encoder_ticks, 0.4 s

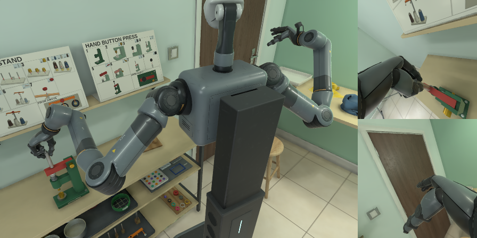R joints -36 39 82 121 -78 62 -143, 314 -502 637, 78 46 -42, 59 -75 29, 96, tips 17 -13 122, 29 106 123, 6 107 125, -18 107 121. L joints -31 53 28 116 27 -83 68, 346 642 295, 0 0 -100, -33 -94 0, 6, tips 18 -35 123, 24 -56 124, 6 -58 124, -13 -40 62. Torso joints 807. Base. Camera -571 483 946, 75 -38 -54, -46 -89 -1
1635,2486,2984,3428,1157,2752,419,96,17,-13,122,29,106,123,6,107,125,-18,107,121,1695,2655,2362,3365,2354,1107,2821,6,18,-35,123,24,-56,124,6,-58,124,-13,-40,62,807,0,0,2048

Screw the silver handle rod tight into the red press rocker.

1636,2484,2983,3428,1156,2752,417,96,17,-13,122,29,106,124,6,107,125,-18,107,121,1563,2687,2496,3323,2757,1398,2164,0,18,-53,117,23,-47,121,6,-48,119,-13,-41,57,808,0,0,2048
